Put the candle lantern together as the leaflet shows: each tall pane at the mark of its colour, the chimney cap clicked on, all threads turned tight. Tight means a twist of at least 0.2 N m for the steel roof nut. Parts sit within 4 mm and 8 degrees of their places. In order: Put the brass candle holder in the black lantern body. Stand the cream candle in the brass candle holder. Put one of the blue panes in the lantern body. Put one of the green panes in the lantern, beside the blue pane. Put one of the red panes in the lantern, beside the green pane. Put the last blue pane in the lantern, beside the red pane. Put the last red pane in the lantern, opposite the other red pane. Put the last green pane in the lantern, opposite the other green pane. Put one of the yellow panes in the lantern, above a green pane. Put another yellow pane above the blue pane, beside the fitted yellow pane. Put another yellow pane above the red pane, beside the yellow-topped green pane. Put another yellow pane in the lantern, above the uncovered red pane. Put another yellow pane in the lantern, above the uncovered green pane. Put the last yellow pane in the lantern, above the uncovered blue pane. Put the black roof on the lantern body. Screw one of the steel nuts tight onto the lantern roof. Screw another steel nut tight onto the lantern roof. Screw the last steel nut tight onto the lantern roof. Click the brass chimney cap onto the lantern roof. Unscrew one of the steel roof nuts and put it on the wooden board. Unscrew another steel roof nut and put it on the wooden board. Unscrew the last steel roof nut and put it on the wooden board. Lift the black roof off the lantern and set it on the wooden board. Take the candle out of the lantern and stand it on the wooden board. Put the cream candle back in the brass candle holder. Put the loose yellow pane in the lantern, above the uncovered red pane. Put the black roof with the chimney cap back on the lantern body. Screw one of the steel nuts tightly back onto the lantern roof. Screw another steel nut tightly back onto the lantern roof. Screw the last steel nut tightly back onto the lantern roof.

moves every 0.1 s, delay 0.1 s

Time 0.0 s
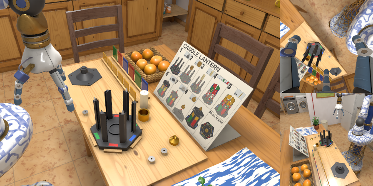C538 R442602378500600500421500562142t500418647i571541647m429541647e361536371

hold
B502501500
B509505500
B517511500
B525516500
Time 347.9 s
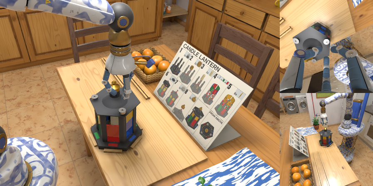C538 R487622407499600502440501420028t500478646i519511647m481511646e414540378

R500535498500518500500
R500529499500508500500
R500519500
R499509500
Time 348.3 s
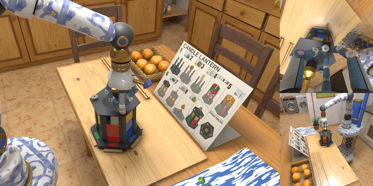C538 R487636407499600502418500442028t500478646i519511647m481511646e415543385

hold
hold
hold
hold
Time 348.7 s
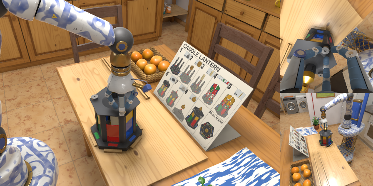C538 R487638407499600503418501442028t500478646i519511647m481511646e415544386

R502504501
R503508502t500503500i498498500m502499500
R502507502t500505500i496497500m504498500
R500503501
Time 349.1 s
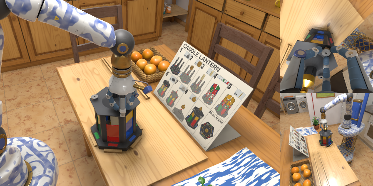C538 R487640407499600502419500442026t500480647i518510647m482511646e416545388

R500501500t500505498i493496497m506496497
Rt500513494i484491491m516491491
Rt500518490i478488485m522487486
R500500500500499500500t500515492i480489488m520488488
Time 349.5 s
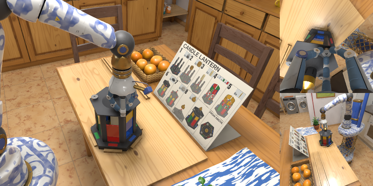C538 R487641408499600503418501442020t500483646i515508646m484509646e416545388

R499500500500493500500i482490489m519489489
R499500500500486500500i481490489m521488488
R499500500500483500500t500516492i480489488m522489487
R499500500500483500500t500517491i480487487m523489486
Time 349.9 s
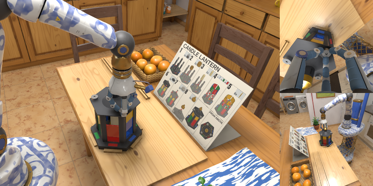C538 R487641408499600502427501431019t500483646i514509645m483507646e417545387

R500500500500483500500i481486487m523491486
R500500500500483500500t500514493i484487490m520494490
R500500499502481500500i485486490m520496490
R500500499503479500500t500515492i483483488m524496488
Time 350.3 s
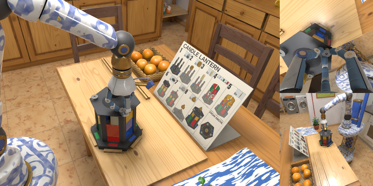C538 R487641408499600502448501415018t500483645i513512645m483504645e418544385

R500500499504474500500t500517491i483481486m525497487
R500500499505469500500i484479486m526499487
R500500499505465500500i486477486m526501487
R500500499506461499500i487476487m527503488
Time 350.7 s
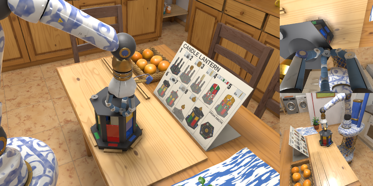C538 R487641408497600508487507401018t500483645i511514645m483502645e421542381

R500500499505454498500i487475487m527503488
R501500500504448496500e504499493
R502501500503446495500t499518490i479480485m524497487
R502501501503445494500i475485484m521494488
